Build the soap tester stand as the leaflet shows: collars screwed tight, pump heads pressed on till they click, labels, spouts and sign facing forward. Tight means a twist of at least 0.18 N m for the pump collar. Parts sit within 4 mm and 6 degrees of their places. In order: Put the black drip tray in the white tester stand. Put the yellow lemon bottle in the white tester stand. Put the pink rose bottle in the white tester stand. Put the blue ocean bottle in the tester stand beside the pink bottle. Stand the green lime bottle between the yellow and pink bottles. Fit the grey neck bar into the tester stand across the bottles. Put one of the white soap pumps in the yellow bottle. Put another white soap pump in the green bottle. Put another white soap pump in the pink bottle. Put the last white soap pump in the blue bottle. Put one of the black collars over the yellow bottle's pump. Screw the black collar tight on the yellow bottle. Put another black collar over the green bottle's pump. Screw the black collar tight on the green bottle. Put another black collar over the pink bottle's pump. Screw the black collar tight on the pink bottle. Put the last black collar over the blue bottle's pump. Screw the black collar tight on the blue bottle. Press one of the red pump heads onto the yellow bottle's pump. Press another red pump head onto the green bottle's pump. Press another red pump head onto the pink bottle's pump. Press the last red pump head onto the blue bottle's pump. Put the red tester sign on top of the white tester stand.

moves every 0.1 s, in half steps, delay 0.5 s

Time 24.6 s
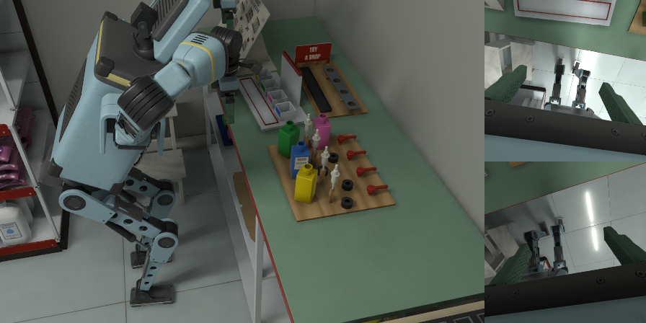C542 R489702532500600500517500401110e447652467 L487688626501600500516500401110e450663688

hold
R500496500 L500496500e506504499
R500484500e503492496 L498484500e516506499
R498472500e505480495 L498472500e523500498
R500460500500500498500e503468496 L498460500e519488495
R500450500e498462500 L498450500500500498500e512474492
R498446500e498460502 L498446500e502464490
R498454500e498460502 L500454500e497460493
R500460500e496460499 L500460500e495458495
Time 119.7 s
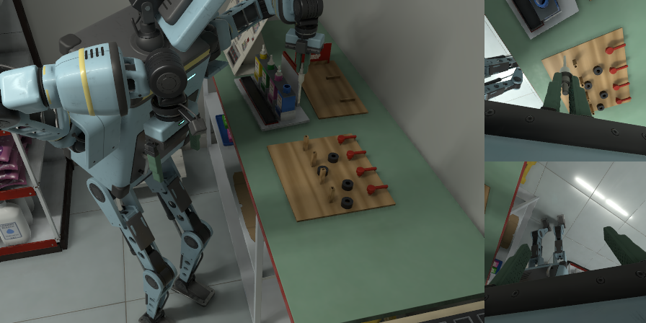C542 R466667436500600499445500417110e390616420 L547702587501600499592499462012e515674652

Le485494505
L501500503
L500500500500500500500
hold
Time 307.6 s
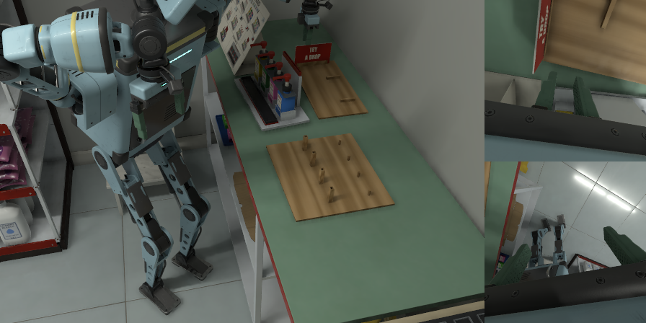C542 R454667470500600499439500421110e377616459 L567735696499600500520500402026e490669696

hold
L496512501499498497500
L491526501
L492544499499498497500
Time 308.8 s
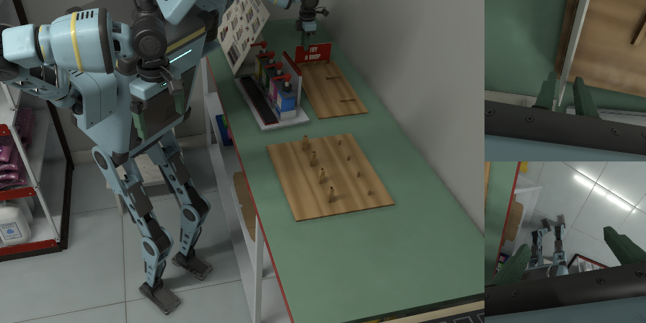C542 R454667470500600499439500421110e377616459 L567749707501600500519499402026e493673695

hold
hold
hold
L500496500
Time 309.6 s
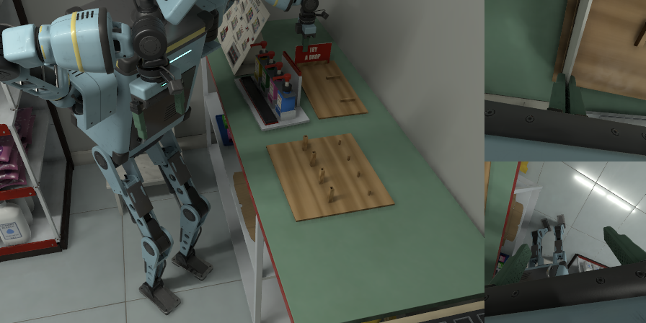C542 R454667470500600499439500421110e377616460 L567751708501600500519499402002e493674695

L480394458500536500500e463480509
L470392431500558500500e460476508
L459392407499580502500e460478506
L452400389499592502500e467486504
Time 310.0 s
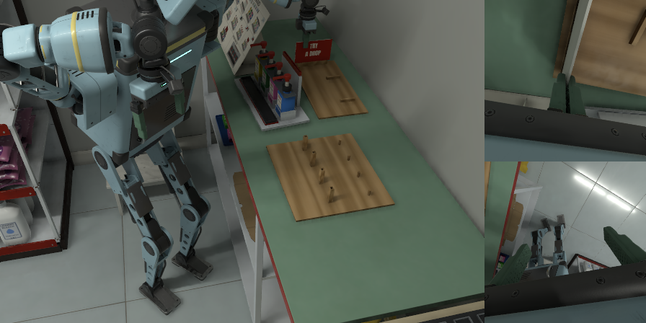C542 R454667470500600499439500421110e377616459 L567745707501600500518499402002e492672696

L448424384500598500500e473494504
L449454386499598502500e484500503
L453478394499590502500e496504501
L460496405499580502500e502508501
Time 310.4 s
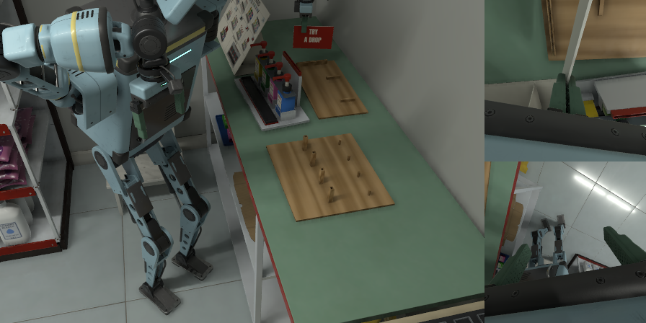C542 R454667470500600499439500421110e377616460 L562722696502600500485501401002e484668697

L468502431499560502500
L480500458497536501500e503494499
L492500480497516501500e500492500
L498500493e500496500
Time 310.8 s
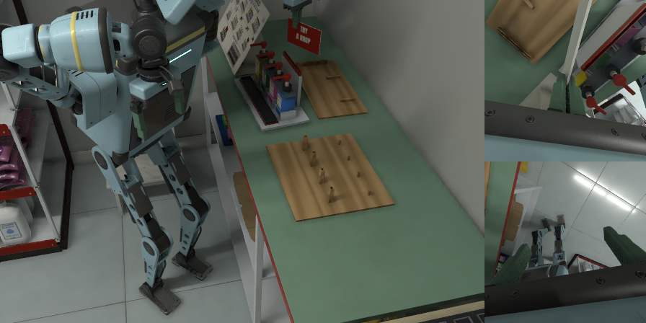C542 R454667470500600499439500421110e377616460 L550707672502600501423502436002e478666698

hold
hold
L500504500500502500500
L500510500
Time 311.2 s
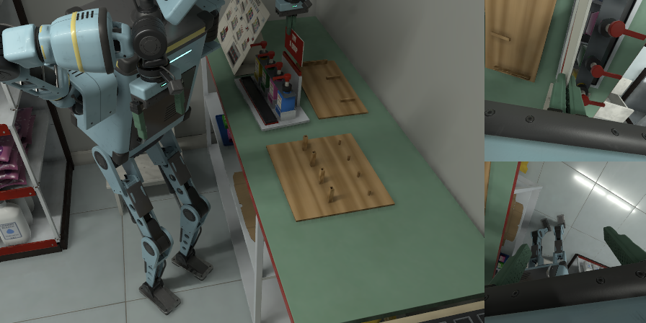C542 R454667470500600499439500421110e377616460 L544707659501600501405502469002e478666698

L500520500
L500528500
L500530500
L500528500
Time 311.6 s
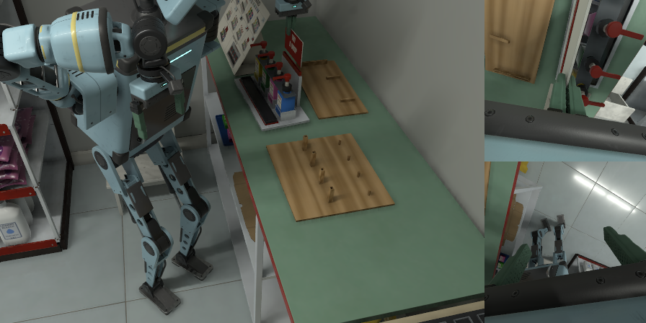C542 R454667470500600499439500421110e377616460 L544707658501600500405501470002e479666698

L500520500
L500512500
hold
L503502499
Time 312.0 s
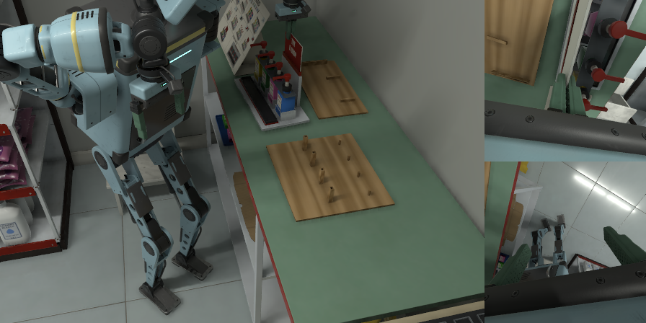C542 R454667470500600499439500421110e377616459 L544712658501600500404501471002e478666698

hold
hold
L501502498500500500540
L501502498500500500540
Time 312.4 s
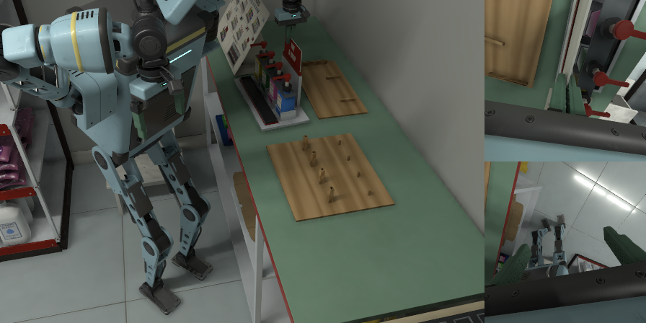C542 R454667470500600499439500421110e377616459 L544716658501600500404501471002e477666698

L500502500502500501540
L500500500502500501540
L500500500500500500540
L500500500500500500540
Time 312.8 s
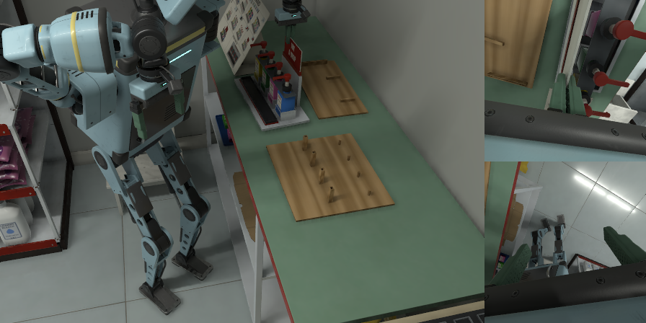C542 R454667470500600499439500421110e377616459 L544716658501600500404501471002e478666698

L500500500500500500526
hold
L500496500
L500480500
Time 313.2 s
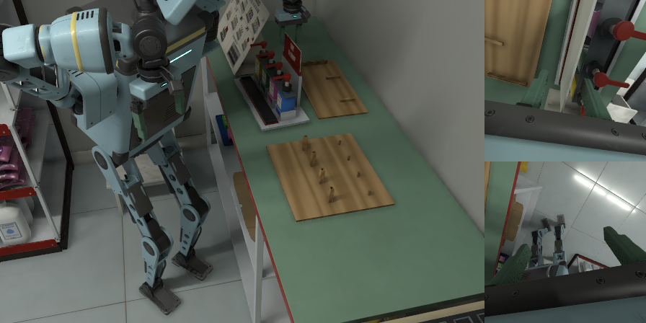C542 R454667470500600499439500421110e377616459 L544716658501600500404501471056e478666698

L500460500
L499436496500496500500
L499424485500488500500e512476496
L496442461500470500500e521470492
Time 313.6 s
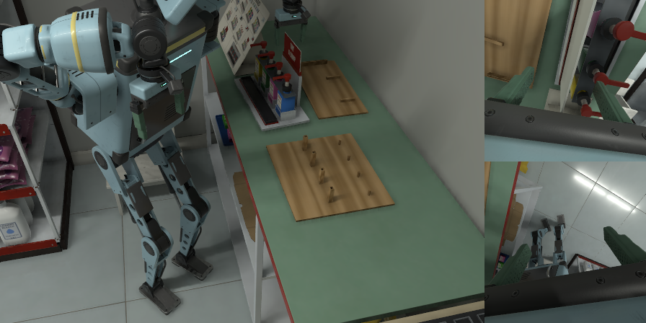C542 R454667470500600499439500421110e377616460 L544716658501600500404501471090e478666698

L494468435500450500500e533474490
L492488417500436500500e543474485
L492498411500428500500e552480483
L490500408500428500500e563492481
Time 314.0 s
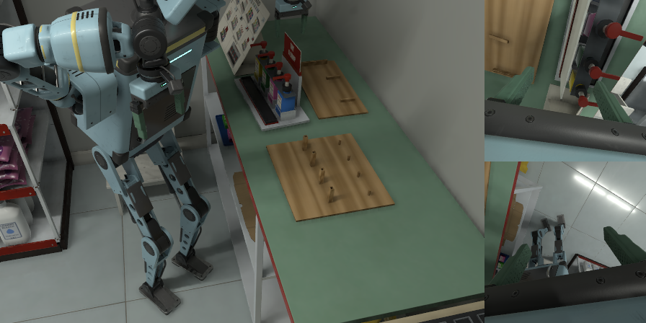C542 R454667470500600499439500421110e377616460 L544705657501600500405501468090e479665698

L490500410500428500500e573504478
L489502412500430500500
L491502413498432499500
L492502415498432499500
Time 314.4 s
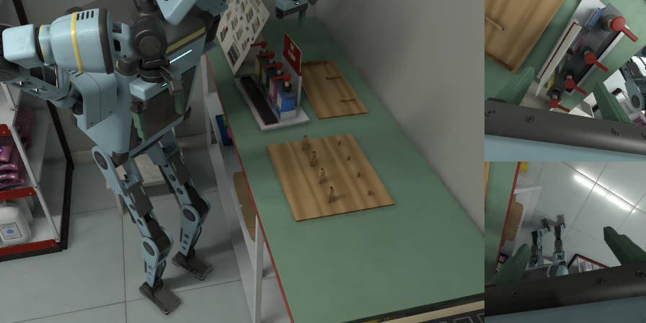C542 R454668470500600499439500421110e377616459 L543699643501600501425501434090e486658696

L492500417500434500500
L491500419499438502500
L493502426499442502500e595580418
L493500432500444500500e572546423
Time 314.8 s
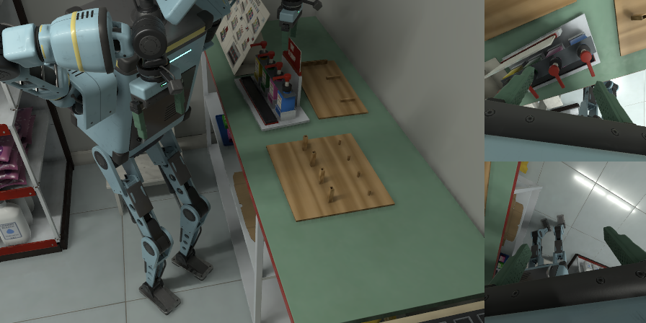C542 R454667470500600499439500421110e377616460 L540699623501600501469501405090e501659690

L492498436501448498500e554514432
L490502427500442500500e550502430
L490502410500430500500e552488418
L491502413500432500500e543476421
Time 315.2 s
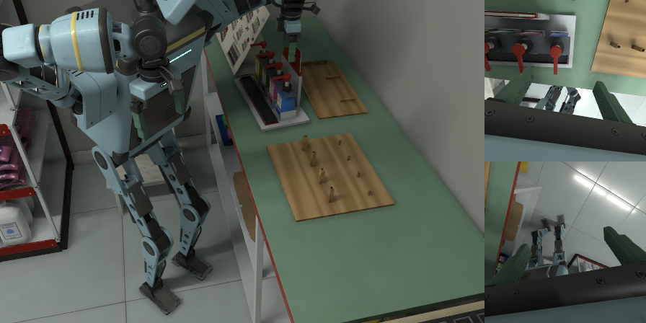C542 R454667470500600499439500421110e377616460 L538699605500600500517500401090e524672678

L493498437501450498500e526472447
L494500466498470499500e511482474
L497500489
hold
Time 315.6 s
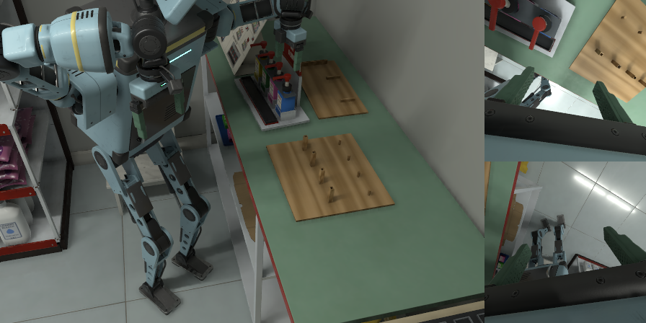C542 R454668470500600499439500421110e377616460 L536699589500600500558501418090e538678661

L500500500500500500500
hold
hold
hold
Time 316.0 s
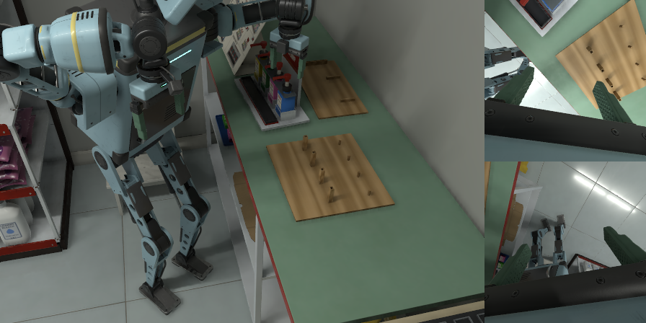C542 R454667470500600499439500421110e377616460 L534699577500600500581500441090e544674648

hold
hold
hold
hold
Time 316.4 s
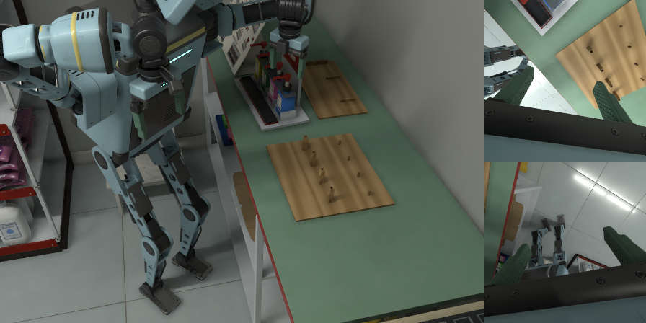C542 R454667470500600499439500421110e377616460 L535699577500600500581500441090e544673648

hold
hold
hold
hold
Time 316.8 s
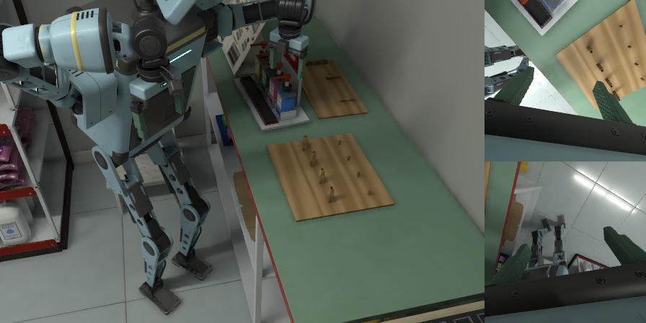C542 R454667470500600499439500421110e377616460 L535699577500600500581500441090e544673648

hold
hold
hold
hold
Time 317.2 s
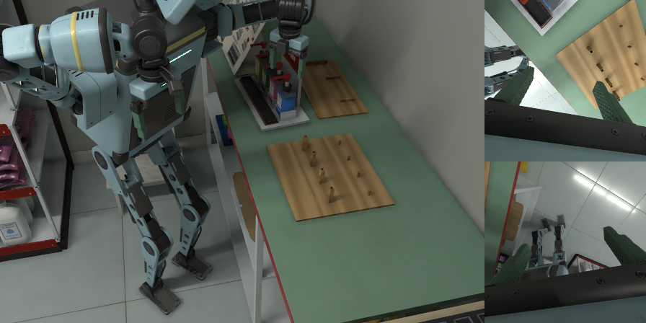C542 R454667470500600499439500421110e377616460 L534699577500600500581500441090e544674648

done
